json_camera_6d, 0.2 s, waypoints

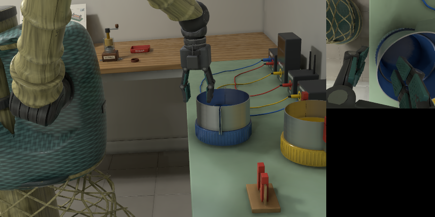R 104 -41 1217, 9 93 36, 96 2 -29, 57. Camera 537, -8 -93 -36
{"arm": {"position": [0.104, -0.041, 1.217], "rotation": [0.272, -0.370, 0.888, 0.958, 0.020, -0.286], "gripper": 0.057}}

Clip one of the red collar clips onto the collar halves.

{"arm": {"position": [0.110, -0.061, 1.178], "rotation": [0.273, -0.371, 0.888, 0.958, 0.015, -0.288], "gripper": 0.063}}
